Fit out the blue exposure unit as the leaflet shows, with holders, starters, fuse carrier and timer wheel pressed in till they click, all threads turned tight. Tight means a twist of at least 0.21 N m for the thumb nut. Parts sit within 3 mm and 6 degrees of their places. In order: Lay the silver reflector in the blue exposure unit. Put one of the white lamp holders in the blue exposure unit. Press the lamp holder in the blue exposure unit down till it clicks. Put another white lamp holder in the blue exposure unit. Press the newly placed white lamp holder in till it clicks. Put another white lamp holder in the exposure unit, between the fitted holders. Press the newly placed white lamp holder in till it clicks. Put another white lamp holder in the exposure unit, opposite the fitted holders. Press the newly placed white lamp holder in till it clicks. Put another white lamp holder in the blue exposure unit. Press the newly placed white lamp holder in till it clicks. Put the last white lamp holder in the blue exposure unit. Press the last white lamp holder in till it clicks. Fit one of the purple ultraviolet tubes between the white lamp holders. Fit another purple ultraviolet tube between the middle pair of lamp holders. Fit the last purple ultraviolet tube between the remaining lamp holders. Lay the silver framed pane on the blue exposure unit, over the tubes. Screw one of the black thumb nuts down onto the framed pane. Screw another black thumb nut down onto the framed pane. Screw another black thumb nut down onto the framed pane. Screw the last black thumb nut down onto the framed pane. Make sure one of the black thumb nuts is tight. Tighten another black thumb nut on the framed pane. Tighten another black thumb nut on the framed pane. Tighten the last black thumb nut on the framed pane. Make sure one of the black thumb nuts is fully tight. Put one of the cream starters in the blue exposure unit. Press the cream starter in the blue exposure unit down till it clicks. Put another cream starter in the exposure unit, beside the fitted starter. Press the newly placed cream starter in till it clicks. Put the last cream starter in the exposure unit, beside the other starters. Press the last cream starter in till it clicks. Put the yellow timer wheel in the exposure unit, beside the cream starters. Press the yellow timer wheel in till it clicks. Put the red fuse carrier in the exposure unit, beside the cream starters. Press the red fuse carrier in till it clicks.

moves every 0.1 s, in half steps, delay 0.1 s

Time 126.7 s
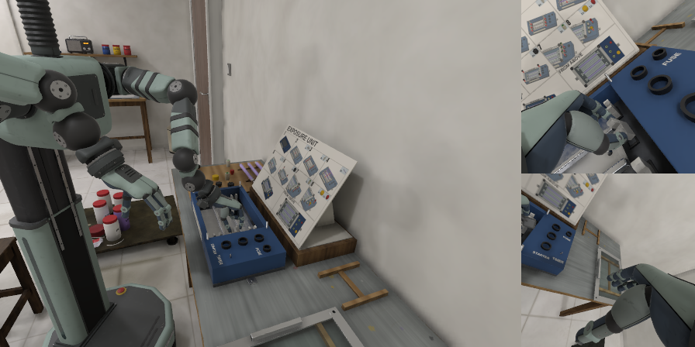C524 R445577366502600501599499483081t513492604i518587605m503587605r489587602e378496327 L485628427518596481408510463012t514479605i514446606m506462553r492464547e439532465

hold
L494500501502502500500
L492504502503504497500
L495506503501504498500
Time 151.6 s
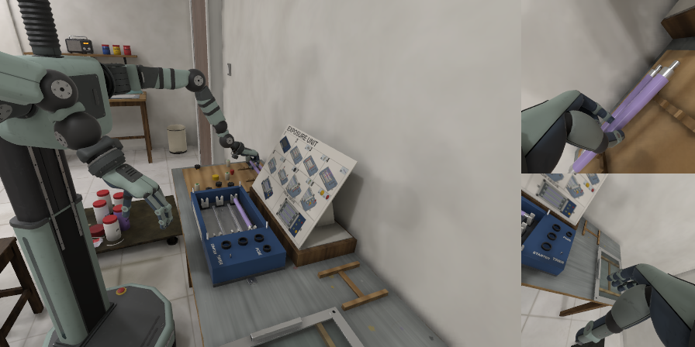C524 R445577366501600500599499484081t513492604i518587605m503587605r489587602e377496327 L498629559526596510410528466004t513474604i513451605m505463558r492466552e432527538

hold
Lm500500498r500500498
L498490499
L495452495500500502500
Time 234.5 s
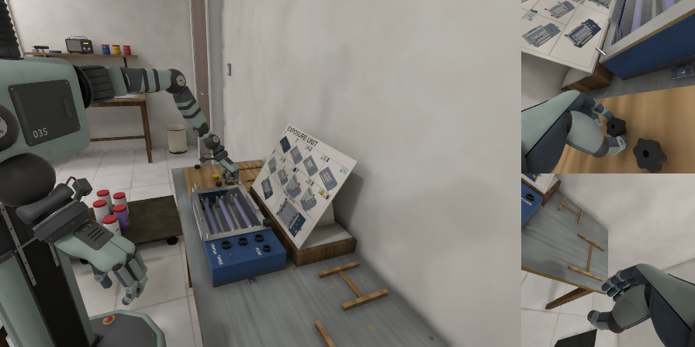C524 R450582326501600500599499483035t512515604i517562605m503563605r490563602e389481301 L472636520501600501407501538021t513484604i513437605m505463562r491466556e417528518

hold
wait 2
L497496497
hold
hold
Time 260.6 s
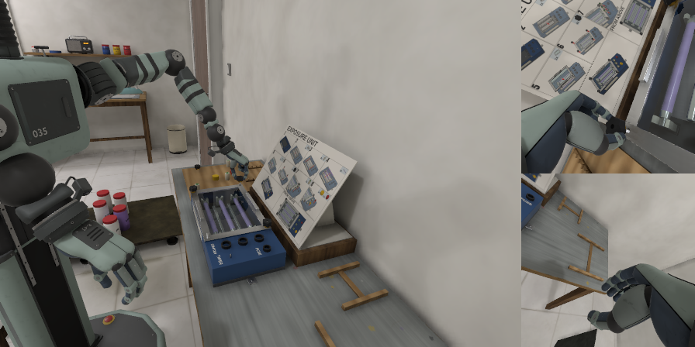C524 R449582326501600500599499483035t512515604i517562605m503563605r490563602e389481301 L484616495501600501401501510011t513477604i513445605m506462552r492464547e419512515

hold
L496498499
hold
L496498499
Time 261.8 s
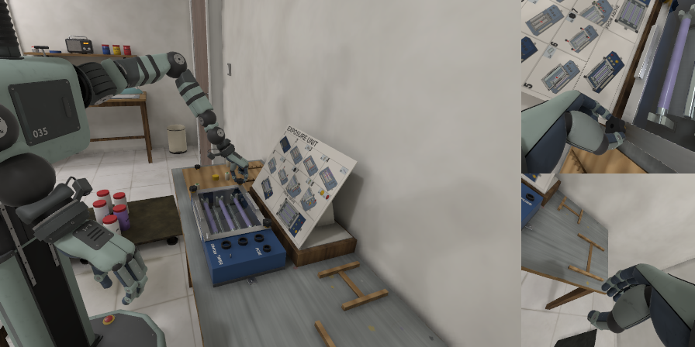C524 R450582326501600500599499483035t512515604i517562605m503563605r490563602e389481301 L484619495501600501402501517011t512476604i513444605m506462552r492464547e420513514

L496498499500604500500
L495498497500600500500
L495498497500564500500
hold
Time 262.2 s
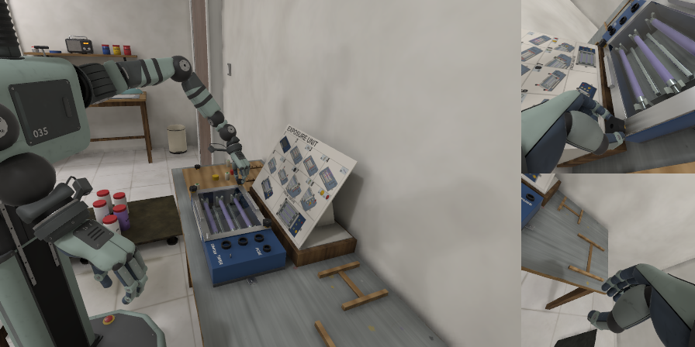C524 R450582326501600500599499483035t512515604i517562605m503563605r490563602e389481301 L484620495501600501437500578011t513476604i513444605m506462552r492464547e425516511

L495496497498502500500
hold
L495498497500500500500
hold
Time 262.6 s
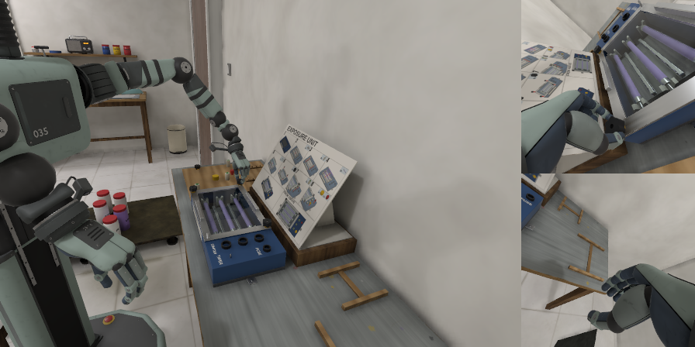C524 R450582326501600500599499483035t512515604i517562605m503563605r490563602e389481301 L484620495501600500440501580011t512476604i513444605m506462552r492464547e427517510

Lt502488497i502513497r500499500
L495496497t501496499i501504499r500499500
L495494497t500501500i500499500r500501500
Lr500501500
Lt500501500
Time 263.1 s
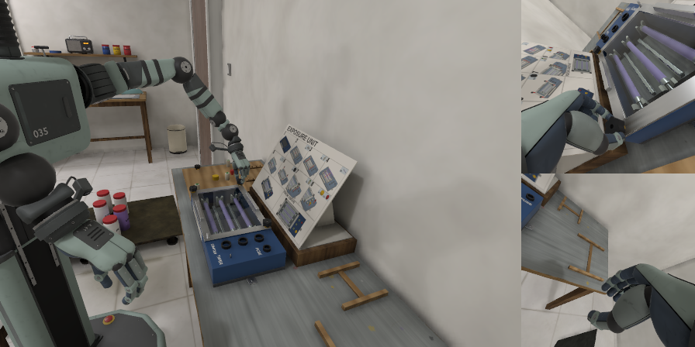C524 R450582326501600500599499483035t512515604i517562605m503563605r490563602e389481301 L484619495501600500441500580012t512477604i513443605m506462552r492464547e427517510

Lt500501500i500499500
L498498500t500503500i500498500
L497498513i500498500
L490498521501498498500
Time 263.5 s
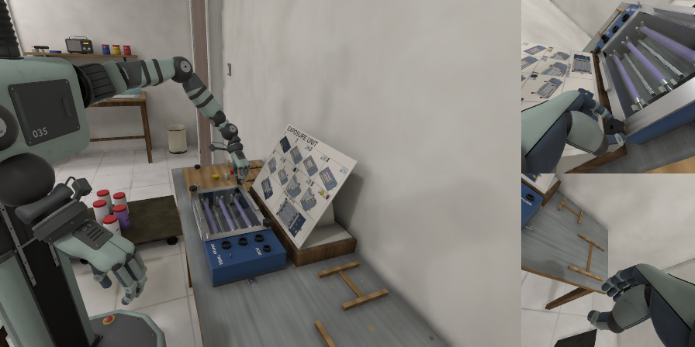C524 R449582326501600500599499483035t512515604i517562605m503563605r490563602e389481301 L483619495501600500440501580015t512479604i512441605m506462552r492465547e426517510

L474500502501496498500e484492512
L464500479502494500500e484482510
L484500467500494502500i501507499
L517498465500494500500m500500501r500500501
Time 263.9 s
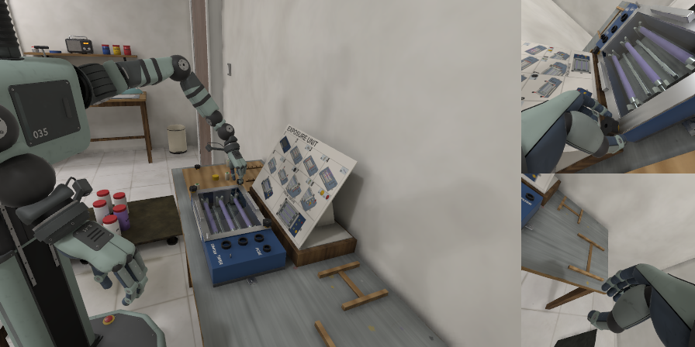C524 R450582326501600500599499483035t512515604i517562605m503563605r490563602e389481301 L479620495502600501438500579019t512481604i512437606m506462552r492465547e424515512

L543498498500494500500i500501500m500501504r500501504
L553498533500494500500t501501500m500500505r500502505
L523498546500494498500i500499500m500500505r500502505
L486498536500494498500t496497500i500499500m500501504r500500504
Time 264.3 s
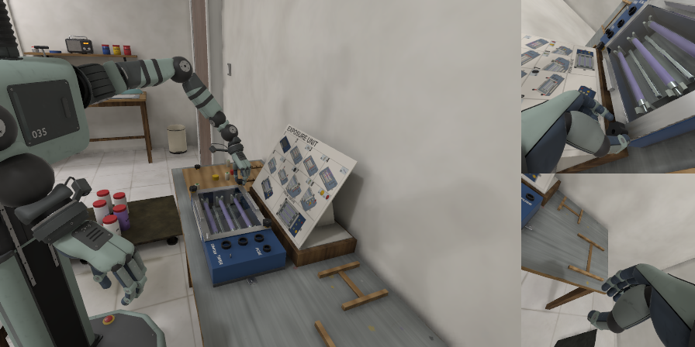C524 R449582326501600501599499483035t512515604i517562605m503563605r490563602e389481301 L486619495501600501434500576021t516485605i512440605m506462556r492466550e427518509

L453498501500494500500m500501504
L444496462500494498500r500499502
L469498446500494500500
L509496461502494501500t501500500i502507500r500500501
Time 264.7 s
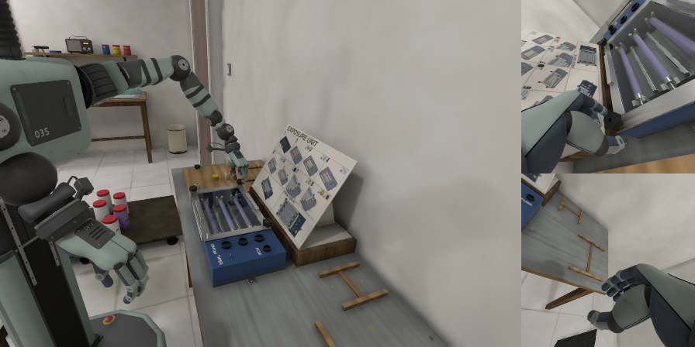C524 R450582327501600500599499483035t512515604i517562605m503563605r490563602e389481301 L481620496502600500431501572021t512482605i511434606m506463560r492466554e423515513

L543498500500496502500i501502500m500500501
L550502540500494500500r500500501
L518500549500494498500t498500500
L482498537500494498500t495496499
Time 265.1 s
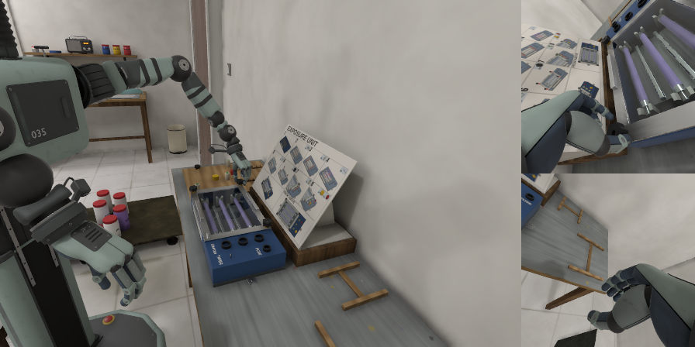C524 R449582326501600501599499483035t512515604i517562605m503563605r490563602e389481301 L486620495501600501428500569021t517485605i513440605m506463561r492466555e426517510

L454498494500494500500
L449496456500494500500e478478513
L475496444500494500500
L512496462500494500500t500501500i501506499
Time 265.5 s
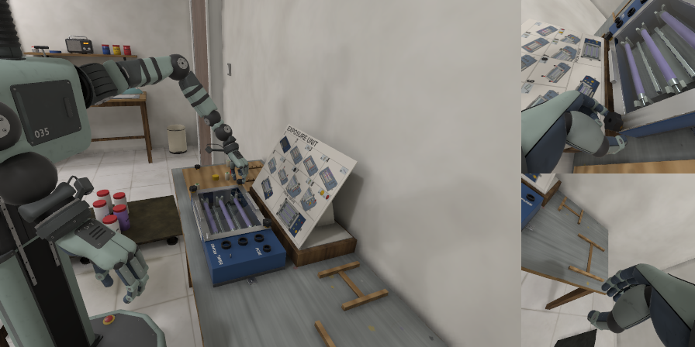C524 R450582327501600500599499483035t512515604i517562605m503563605r490563602e389481301 L481620496502600501425501566020t512481604i512434606m506463562r492466555e422514513

L542498505500494500500i500502500
L545502545500494500500
L514500552500494500500
L479498534500494498500t496496500
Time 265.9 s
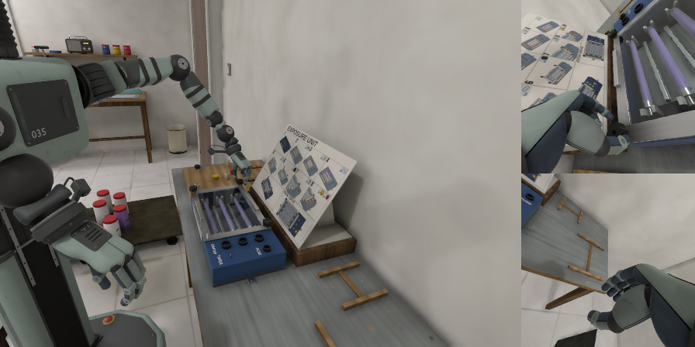C524 R449582326501600501599499483035t512515604i517562605m503563605r490563602e389481301 L486620495501600501421500562021t516486605i513440605m506463562r492466555e425516511

L453498490500494500500
L452496452500494500500t500499500i500499500
L481498443500496502500i501504499
L517498465500496500500i501507499
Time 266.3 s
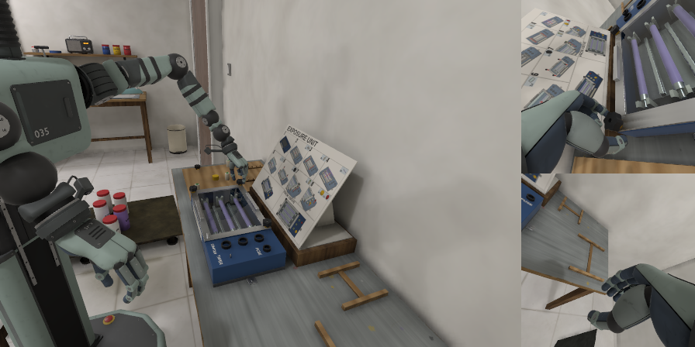C524 R450582327501600500599499483035t512515604i517562605m503563605r490563602e389481301 L481620495502600500418501558021t512482604i511434606m506463562r492466555e421514514

L539498509500494500500i500502500
L540500550500494500500
L508498554500494500500
L475498533500494498500t496496500
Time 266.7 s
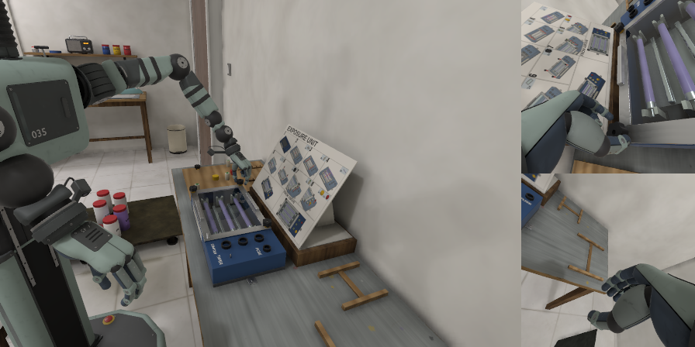C524 R449582326501600501599499483035t512515604i517562605m503563605r490563602e389481301 L486620496501600501416500554021t516485605i512440605m506463562r492466555e424516512

L455498484500494500500t498498500e473490518
L459496446500494500500t499500500
L486498440500496500500
L519498467502494500500i502507499
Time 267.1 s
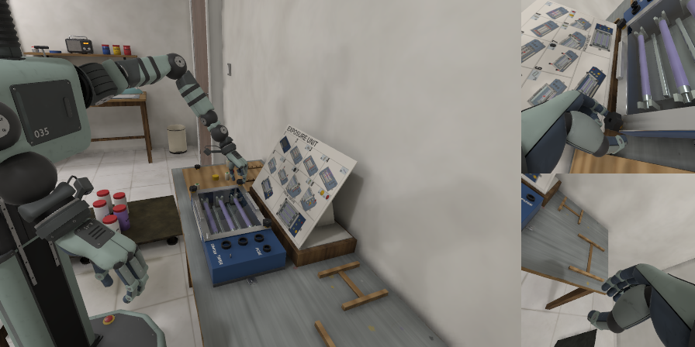C524 R450582327501600500599499483035t512515604i517562605m503563605r490563602e389481301 L481620495502600500413501550021t512482604i511434606m506463562r492466555e419514515

L538498514500494500500t501500500
L537500553498494500500i500501500
L504498554500494500500i500499500
L472498531500494498500t496496499
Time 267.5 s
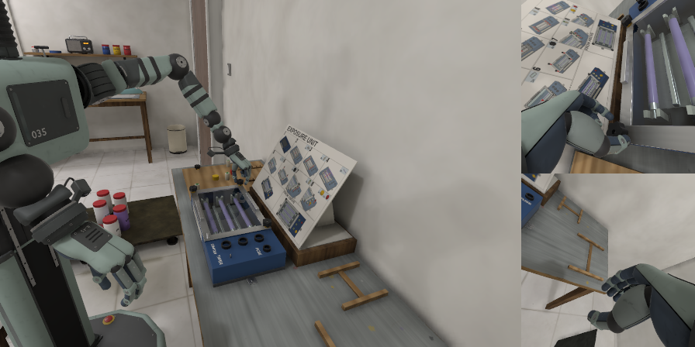C524 R449582326501600501599499483035t512515604i517562605m503563605r490563602e389481301 L486620496501600501411500546021t516485605i513440605m506463562r492466555e423516513

L455498482500494500500t498498500
L462496443500494500500
L492498438500496500500i501504500
L523498468500494500500i501508500
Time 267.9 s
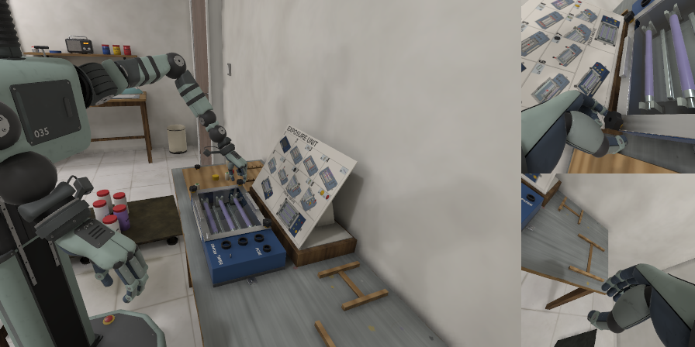C524 R450582327501600500599499483035t512515604i517562605m503563605r490563602e389481301 L481620495502600501409501541021t512482604i511433605m506463562r492466555e419514515

L537498516500494500500i500503500
L530500557500494500500i500501500
L499500556500494500500t499500500e481510517
L470498530500494500500t496497499i500499500
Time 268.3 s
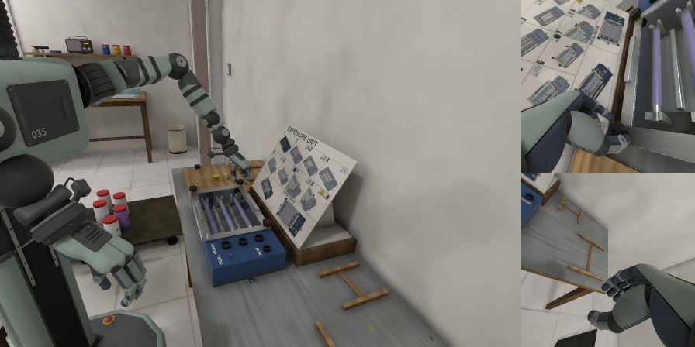C524 R449582326501600501599499483035t512515604i517562605m503563605r490563602e389481301 L486620496501600501407501537021t516485605i513440605m506463562r492466555e423515513

L458498479500494500500
L468496440500494500500
L498498437500496500500
L526498469500496500500t501500500i502508499
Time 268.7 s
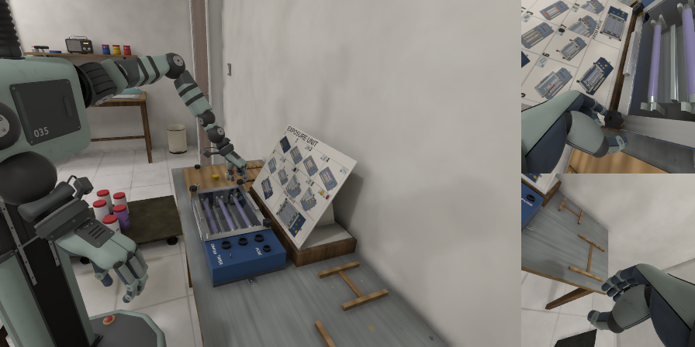C524 R450582327501600500599499483035t512515604i517562605m503563605r490563602e389481301 L481620495501600501405501532022t512482604i511433606m506463562r492466555e419514516

L536498521500494500500
L522500561500494500500i500501500
L492498555500494500500
L467498526500494498500t495497500
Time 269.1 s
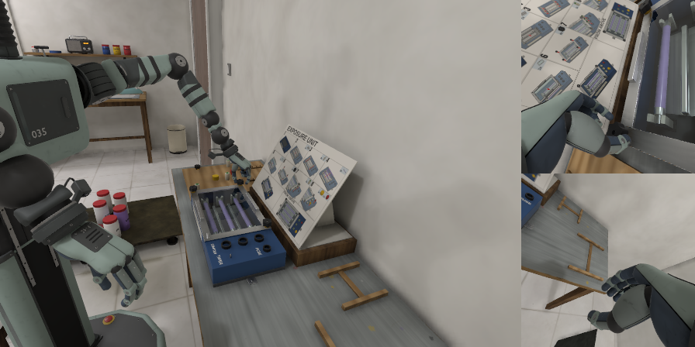C524 R450582326501600501599499483035t512515604i517562605m503563605r490563602e389481301 L486620496501600501404500529021t517485605i513440605m506463562r492466555e422515513

L461500474500494500500e480496513
L475496438500494500500t499499500
L502496440500496500500
L528498471502494500500i502508499m499500501
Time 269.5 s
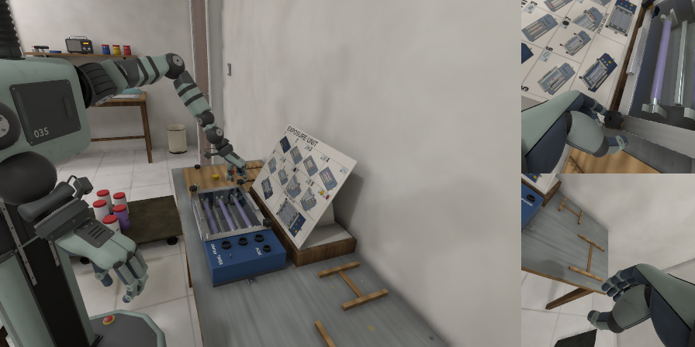C524 R450582327501600500599499483035t512515604i517562605m503563605r490563602e389481301 L481620495501600501403501523021t512482604i511433606m506463562r492466555e418514516

L534498521500494500500i501503500
L516500562498494500500i500501500
L486500557500494500500t499500500i500499500
L465498527500494498500t495497500
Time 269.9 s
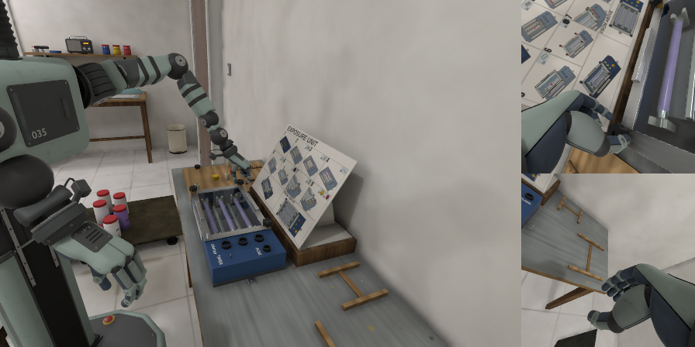C524 R450582325501600501599499483035t512515604i517562605m503563605r490563602e389481301 L486620496501600501402500519021t517485605i513440605m505463562r492466555e421515514

L465498471500494500500t499499500
L481498435500494500500
L510496438500496500500i501504500
L529498475502496501500i501508500e528502479
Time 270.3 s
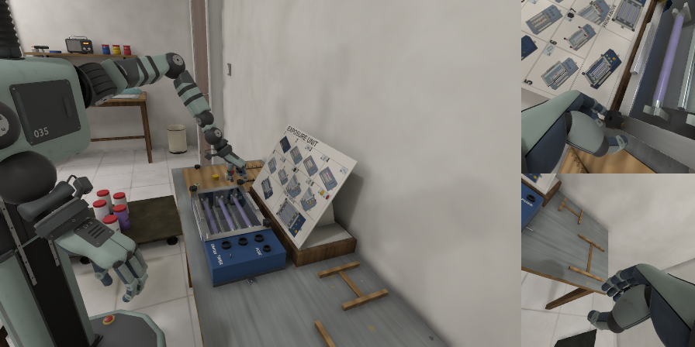C524 R450582327501600500599499483035t512515604i517562605m503563605r490563602e389481301 L481620494502600501401502514022t512482605i511433605m505463563r492466555e419514515

L529498526500494500500
L511500565498494500500i500501500
L482498555500494498500
L463498527500494498500
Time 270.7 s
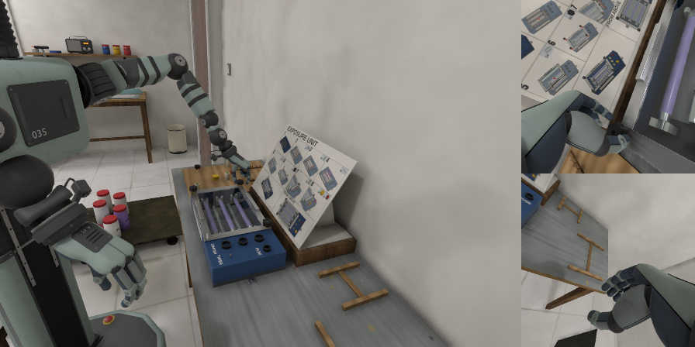C524 R449582325501600501599499483035t512515604i517562605m503563605r490563602e389481301 L486620497500600501401500510021t516485605i513440605m505463563r492466555e421515514

L470500505
L487498497
hold
hold
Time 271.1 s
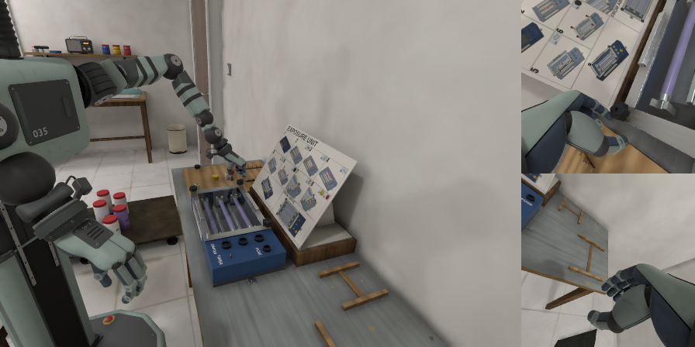C524 R449582326501600500599499483035t512515604i517562605m503563605r490563602e389481301 L481620500501600501400501507018t513482605i513440605m505463563r492466555e416515517

hold
hold
L499498502
hold
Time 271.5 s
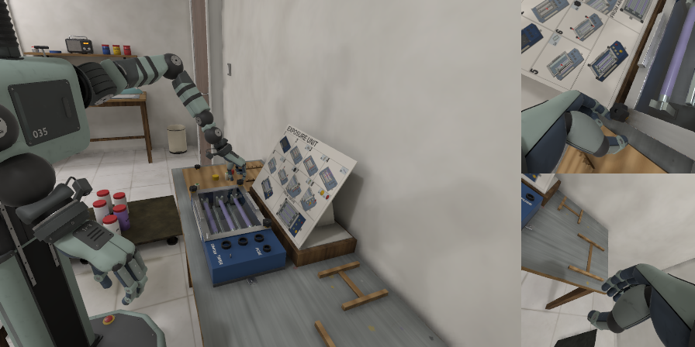C524 R450582326501600500599499483035t512515604i517562605m503563605r490563602e389481301 L481620500501600501400501507018t513482605i513440605m505463563r492466555e416515517

hold
hold
hold
L495498462500496500500
L496498431500494500500
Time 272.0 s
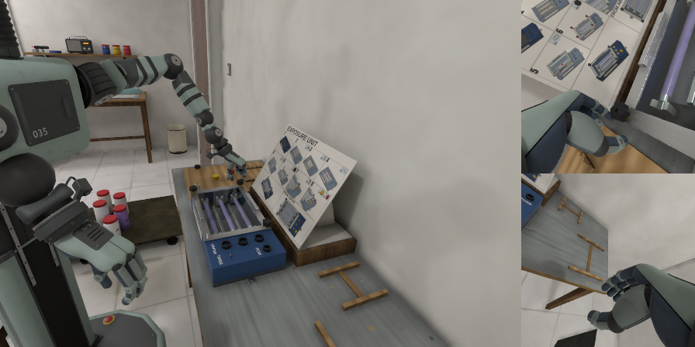C524 R450582326501600500599499483035t512515604i517562605m503563605r490563602e389481301 L481620501501600501400501507018t513482605i513440605m505463563r492466555e416515517

L515496441500496500500
L530498481500496500500i502507499
L527496529500494500500i500503500
L504498563500494500500i500501500
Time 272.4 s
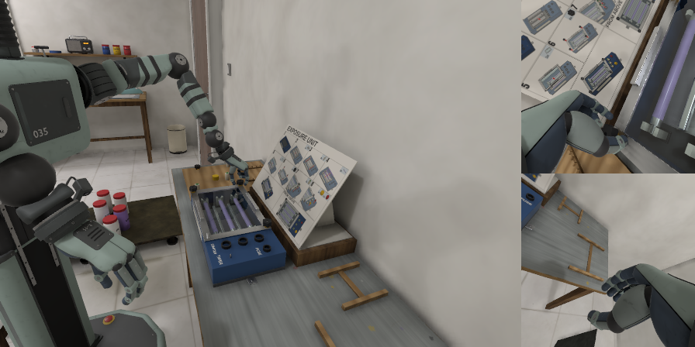C524 R450582326501600501599499483035t512515604i517562605m503563605r490563602e389481301 L485620491501600501400501503019t513482605i513439605m505463563r492466555e423514512

L477498552500494498500e464508529
L461500519500494498500t496496499
L470500466500494500500t499498500
L493498434502494500500
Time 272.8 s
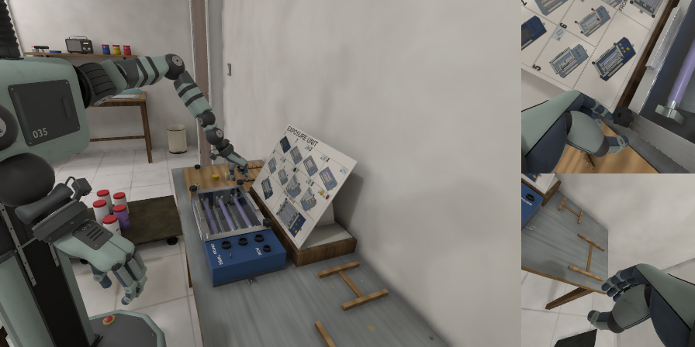C524 R449582326501600500599499483035t512515604i517562605m503563605r490563602e389481301 L482620500501600501400501498018t513482605i513440605m505463563r492466555e417515517

L521496442500494500500
L534498480500494502500i502508499
L524496531500494500500i500503500
L497498566498494500500t500501500
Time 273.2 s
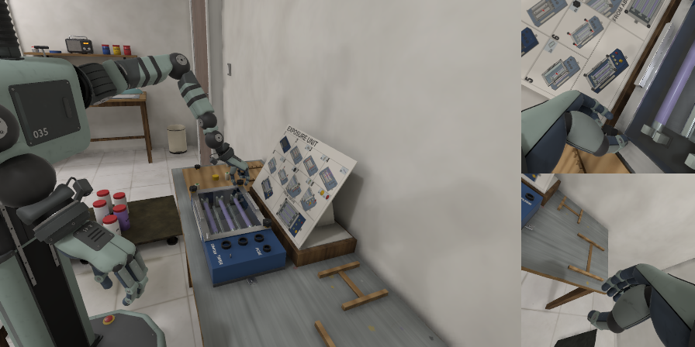C524 R450582326501600501599499483035t512515604i517562605m503563605r490563602e389481301 L486620491501600502400501493018t513481605i513439605m505463563r492466555e424514511

L469500554500494500500
L460500513500494498500t495497499
L475500463500494500500e500500500
L501498432502494500500t500499500
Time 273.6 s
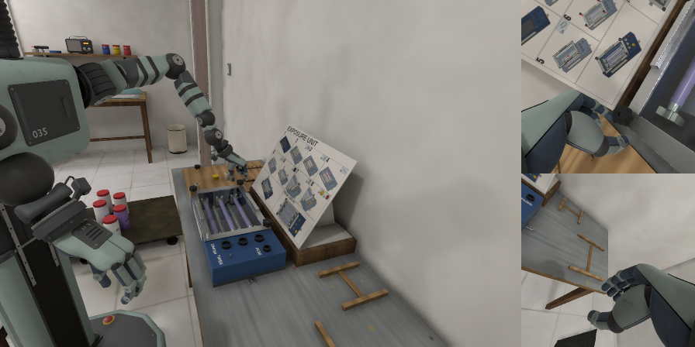C524 R449582327501600500599499483035t512515604i517562605m503563605r490563602e389481301 L481620500501600501401501488019t513483605i513439606m505463563r492466555e418515516

L526496445500496500500
L535498482500496502500
L520496534500494500500
L493498565498494499500
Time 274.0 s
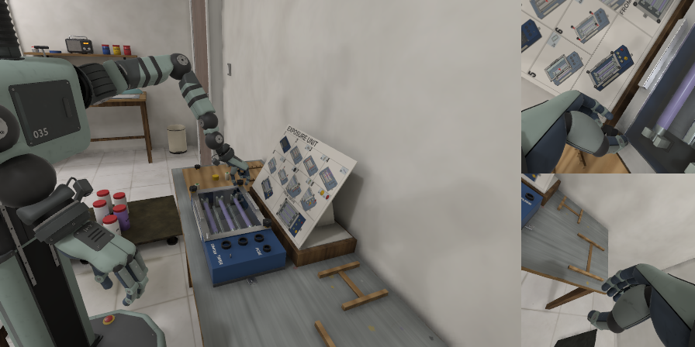C524 R450583326501600501599499483035t512515604i517562605m503563605r490563602e389481301 L486620491501600502401501484018t513482605i513439606m505463563r492466555e425514510

L467500551500494498500
L458500512500494500500t495497499
L478498460500494500500
L507498433502494500500
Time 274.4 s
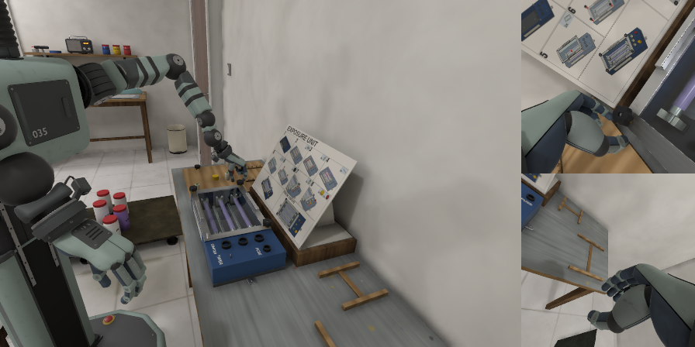C524 R449582327501600500599499483035t512515604i517562605m503563605r490563602e389481301 L481620500501600501402501479018t513482605i513439606m505463563r492466555e419515515

L531498448500496500500t501500500
L536498488500496502500t501500500i502507499
L515496538500494500500
L484498565498494500500i500501500e464508533
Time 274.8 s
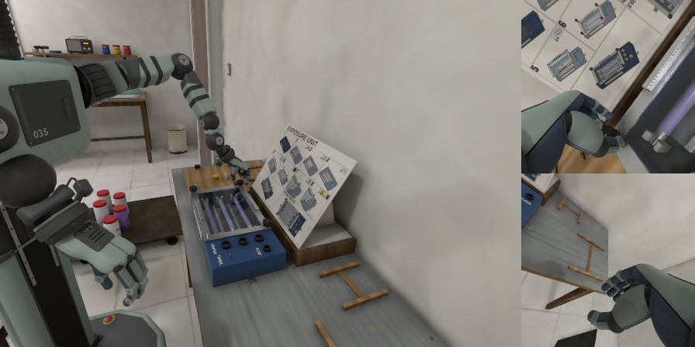C524 R450583326501600501599499483035t512515604i517562605m503563605r490563602e389481301 L486620491501600502403501475018t513482604i513439606m505463563r492466555e427514508

L461500546500494498500
L458500506500494498500t495497500
L484498458500494500500
L511498434502494500500t500499500
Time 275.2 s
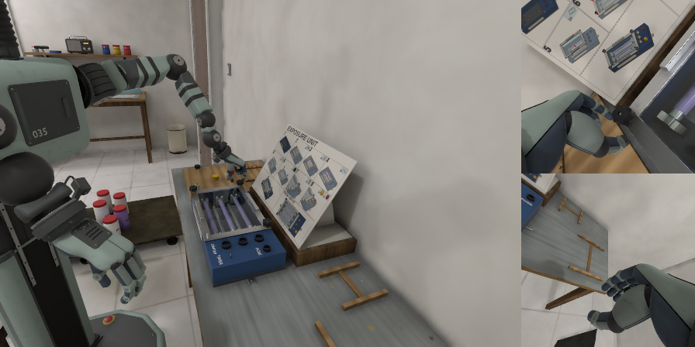C524 R449582327501600500599499483035t512515604i517562605m503563605r490563602e389481301 L480620499501600501405501470019t513483604i513439606m505463563r492466555e420515515

L515498441
hold
hold
L495496503498500500500
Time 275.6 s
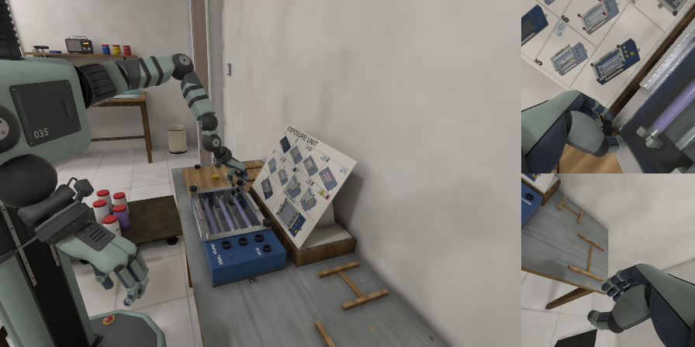C524 R450583326501600501599499483035t512515604i517562605m503563605r490563602e389481301 L483620489501600502405502468018t513482604i513439606m505463562r492466555e427514508

hold
hold
L500500498
hold
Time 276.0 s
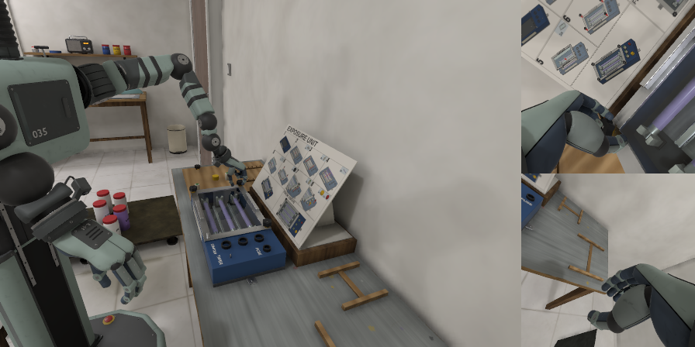C524 R449582326501600500599499483035t512515604i517562605m503563605r490563602e389481301 L482620490501600501405501468017t513481604i513440606m505463562r492466555e427514509

L494478510500498500500t500503500i500497500
L488442529502494500500
L480434556502492500500t500503500e433480548
L471456581500490500500
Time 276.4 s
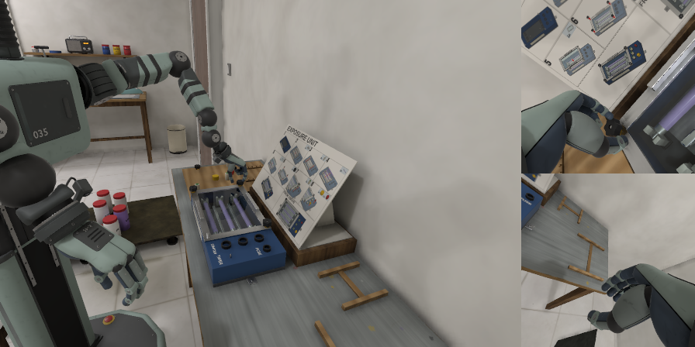C524 R450582326501600501599499483035t512515604i517562605m503563605r490563602e389481301 L482615493501600501406501466020t513483604i513438606m505463563r492466555e423511512

L466482594500490500500
L466496594500492500500e435502531
L463502591500492500500e476460502
L455504590500492500500e501442485
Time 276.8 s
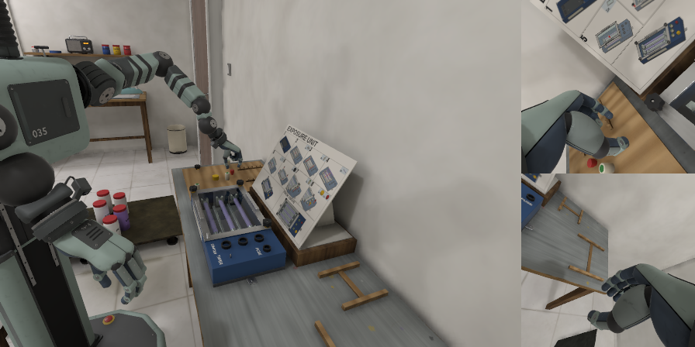C524 R449582326501600500599499483035t512515604i517562605m503563605r490563602e389481301 L475610512501600501409501459022t513485604i513437606m505463563r492466555e405513523

L443510589500490500500e513448478
L435516585502490500500e518464479
L428520578502490500500e516486488
L425524573500490500500e508504498
